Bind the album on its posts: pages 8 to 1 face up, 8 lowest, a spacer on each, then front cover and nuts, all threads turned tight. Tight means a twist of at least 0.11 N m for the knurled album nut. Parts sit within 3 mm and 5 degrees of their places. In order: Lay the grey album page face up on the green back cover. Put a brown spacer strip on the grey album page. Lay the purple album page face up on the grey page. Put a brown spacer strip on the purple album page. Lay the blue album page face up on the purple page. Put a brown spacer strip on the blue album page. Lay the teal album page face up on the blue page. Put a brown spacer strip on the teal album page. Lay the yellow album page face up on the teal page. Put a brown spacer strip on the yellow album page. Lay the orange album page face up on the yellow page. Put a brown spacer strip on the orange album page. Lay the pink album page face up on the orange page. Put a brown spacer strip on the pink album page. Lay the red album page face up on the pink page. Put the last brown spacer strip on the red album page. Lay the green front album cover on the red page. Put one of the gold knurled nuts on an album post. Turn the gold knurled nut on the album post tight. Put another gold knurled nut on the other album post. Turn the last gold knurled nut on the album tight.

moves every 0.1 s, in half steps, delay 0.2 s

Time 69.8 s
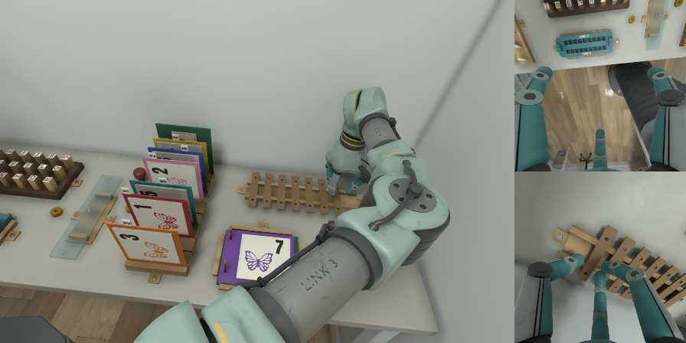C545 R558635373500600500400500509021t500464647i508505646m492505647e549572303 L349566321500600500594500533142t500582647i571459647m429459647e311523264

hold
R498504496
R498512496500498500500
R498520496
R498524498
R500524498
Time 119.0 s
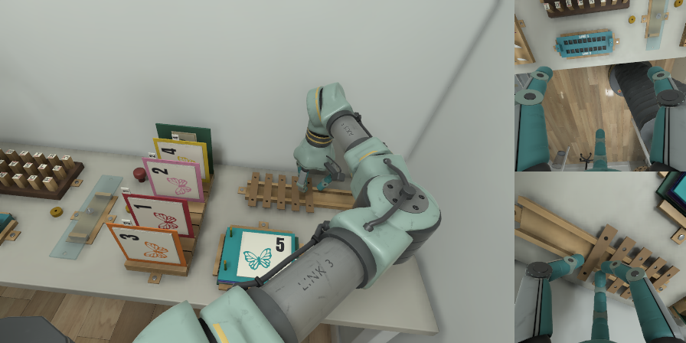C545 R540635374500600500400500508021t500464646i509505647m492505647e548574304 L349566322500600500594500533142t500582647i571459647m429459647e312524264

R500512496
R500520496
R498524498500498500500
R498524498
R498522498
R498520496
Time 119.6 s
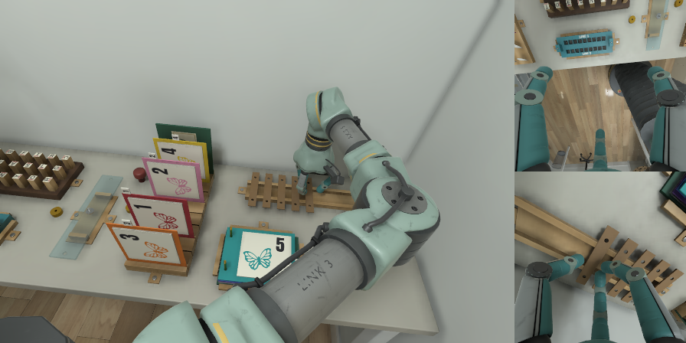C545 R540639374500600500400500508021t500464646i509505647m492505647e548575304 L349566322500600500594500533142t500582647i571459647m429459647e312524264

R498516496
hold
hold
R500498498
hold
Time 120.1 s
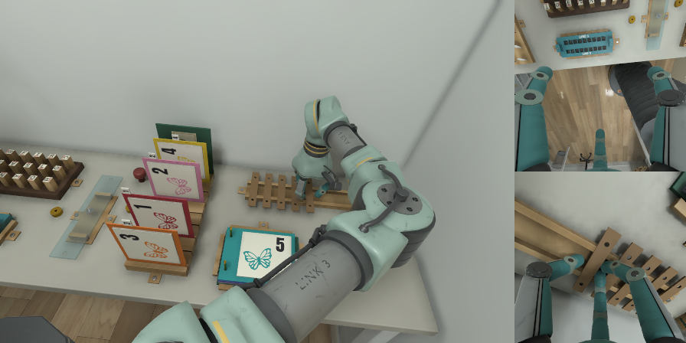C545 R540643374500600500400500507021t500464646i509505647m492505647e548576304 L349566322500600500594500533142t500582647i571459647m429459647e312524264

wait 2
Rt500503501i496498500m504498500
Rt500504501i495498500
Rt500504500i495497500m504497500
Rt500506499m503498499
R498492498t500506500
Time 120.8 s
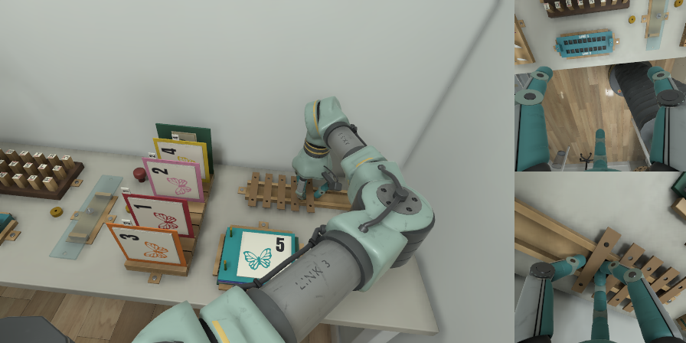C545 R540643374500600500400500507016t500468647i507503648m493503648e548576304 L349566322500600500594500533142t500582647i571459647m429459647e312524264

R498484496t500502499i495498497m505498497
R492466490t500505498i491495494m510495494
R483448481t500506497i489494493m511494493
R466432465
R450424446m511495494
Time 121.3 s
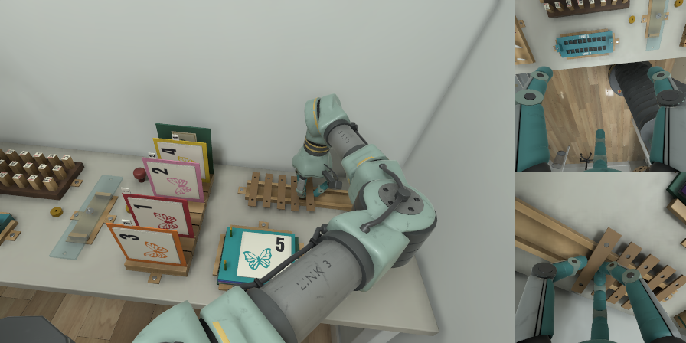C545 R539639374500600500400500507013t500470646i506502647m494502647e549575303 L349566322500600500594500533142t500582647i571459647m429459647e312524264

R431438427
R414458410
R404478400
R397492394500502500500
R397498392
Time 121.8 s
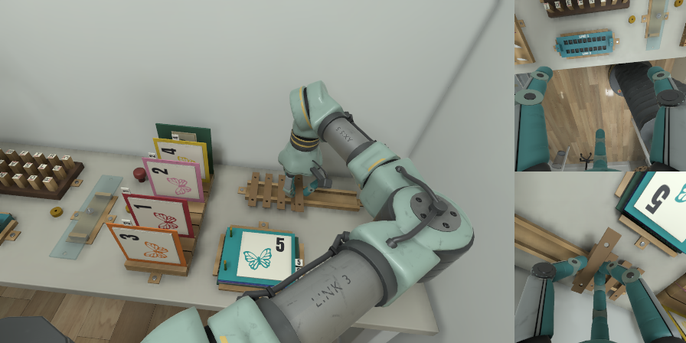C545 R526629361500600501400500507012t500470646i506502647m494502647e554571295 L349566321500600500594500533142t500582647i571459647m429459647e312524264

R395500390
R395500392
R397500392
R406504402
R418506415
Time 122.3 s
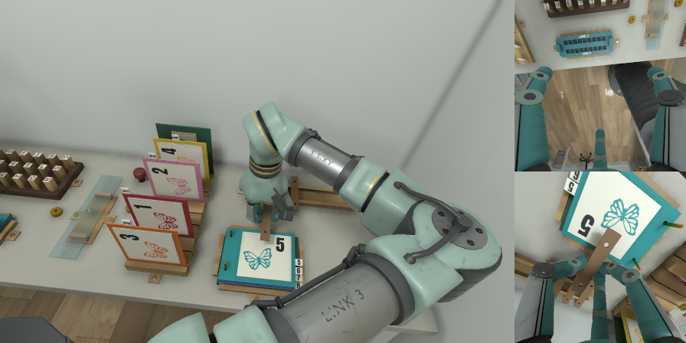C545 R506629341501600501400501508012t500470646i506502647m494502647e557570291 L349566321500600500594500533142t500582647i571459647m429459647e312524264

R441508439498502502500
R464506462
R481504481
R492500490
hold
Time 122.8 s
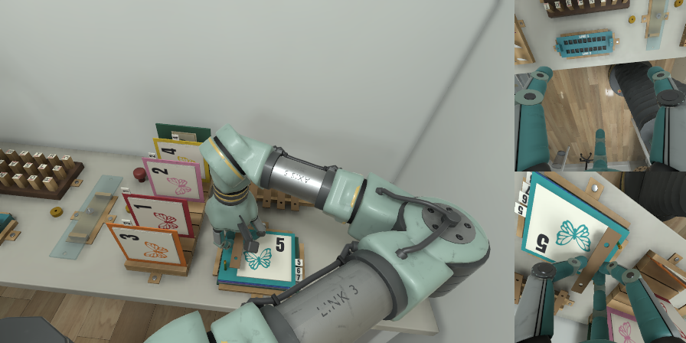C545 R495631329500600500400500509012t500470646i506502647m494502647e555572293 L349566322500600500594500533142t500582647i571459647m429459647e312524264

hold
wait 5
R492498498500498500500
R484498499e491500518
R474500499e481502529
R470500501500498500500
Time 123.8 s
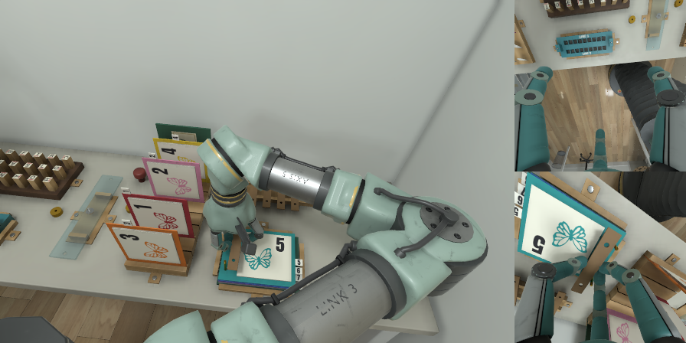C545 R493631329500600500400500509012t500470646i506502647m494502647e555572294 L349566321500600500594500533142t500582647i571459647m429459647e312524264

R476504499
R486508499
R494510498
R498512498
R498516498
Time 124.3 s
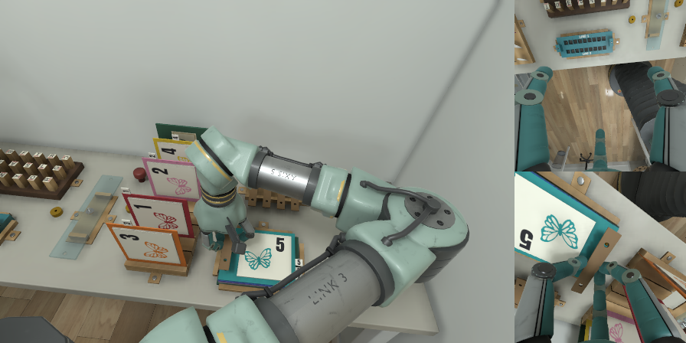C545 R490633329500600500400500508012t500470646i506502647m494502647e553572298 L349566322500600500594500533142t500582647i571459647m429459647e312524264

R498520498
R498526498
R500526498
R500520496
hold
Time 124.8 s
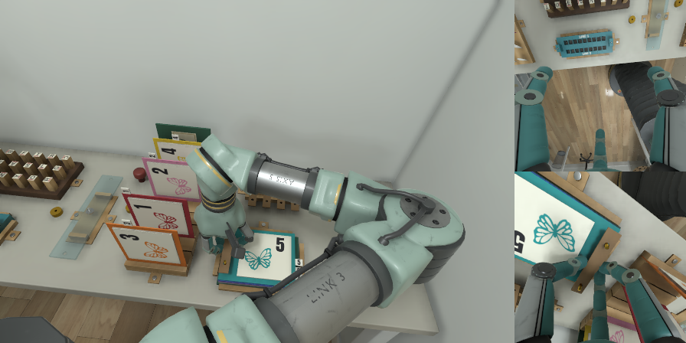C545 R489637329500600500400500508012t500470646i506502647m494502647e552574298 L349566322500600500594500533142t500582647i571459647m429459647e312524264

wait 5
R500498498
hold
hold
Rt500495500i502502500m498502500
hold
Rt500495500
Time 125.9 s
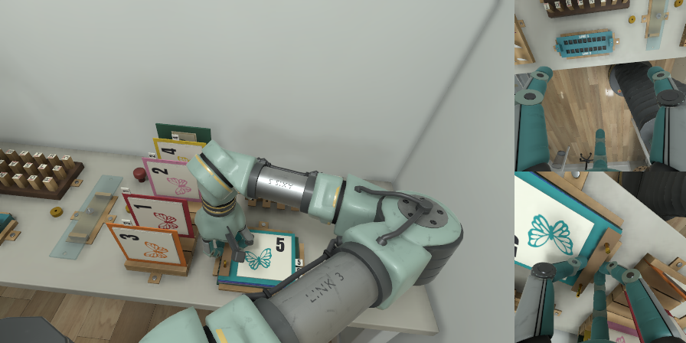C545 R490639329500600500400500508012t500470646i506502647m494502647e552574298 L349566321500600500594500533142t500582647i571459647m429459647e312524264

Rt500495500i502502500m498502500
Rt500496501
Rt500498501i502501500
Rt500501501i502501500m498501500
Rt500502501
Rt500502501
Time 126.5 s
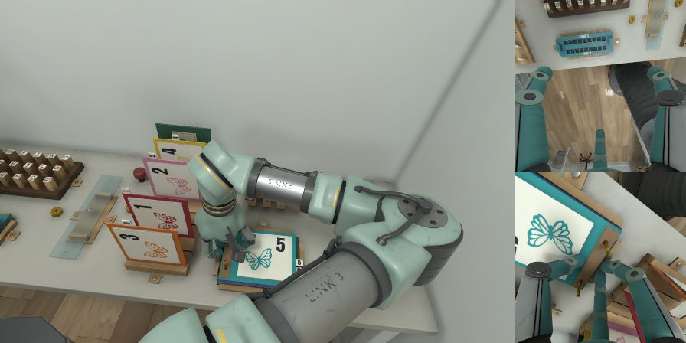C545 R490639329500600500400500508023t500466647i510506647m490506647e552574298 L349566321500600500594500533142t500582647i571459647m429459647e312524264

Rt500503500
R498500498
Rt500503499
Rt500501499
Rt500500499
R498496498502498500500t500503500i503502499m497502499
R500480498502496500500t500510501
R500458500500492500500
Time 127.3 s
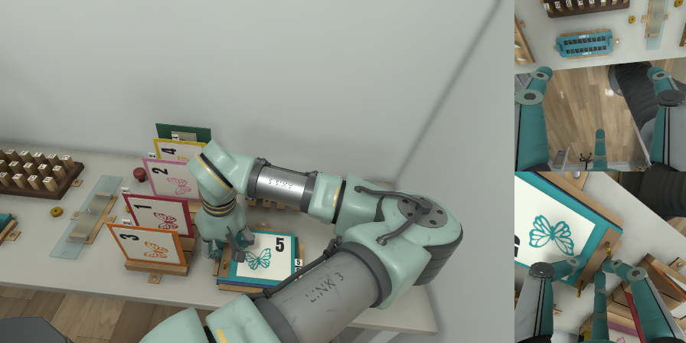C545 R490639329500600500400500508022t500468646i511506647m489506647e552574298 L349566322500600500594500533142t500582647i571459647m429459647e312524264

R500428506500482500500t500511500
R501406514500472500500t500502499i496498499m504498499
R503402526500462500500t500508496i487492493m513492493
R504406536500456500500t500501500i499500500m501500500
R506414544500452500500t500508498i494497497m506497497
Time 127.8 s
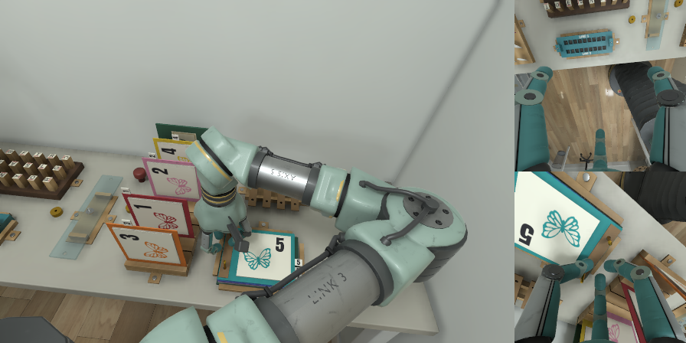C545 R490629331500600500400500497015t500480646i511506646m489506646e552571298 L349566322500600500594500533142t500582647i571459647m429459647e312524264

R506418548500450500500t500498502i507505503m493505503
R506418550500448500500t500499501i502501501m498501501
R506418548500448498500t500499502i506504503m494504503
R506418548500448498500
R502422548502448498500
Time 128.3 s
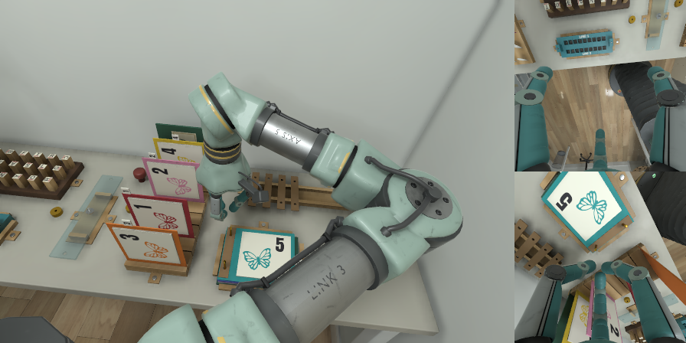C545 R491612340499600500406499466011t500483646i510506645m490506645e549567303 L349566322500600500594500533142t500582647i571459647m429459647e312524264

R494430550502448500500
R482442553502448500500i501500500
R466458556500448500500
R450474558500448498500
R439486559500448498500
